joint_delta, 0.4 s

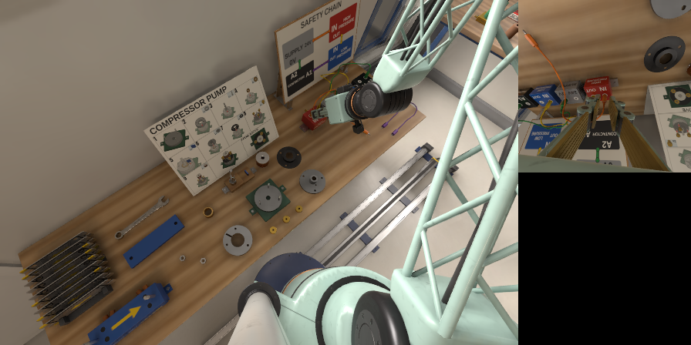R joints -14 47 140 -28 -39 -3, 641 257 120, 38 40 -83, -69 72 2, 22. Torso joints 294. Base. Camera 34 235 840, 37 17 -92, 41 -91 0

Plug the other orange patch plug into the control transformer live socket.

R468435427514790471509 B500500500
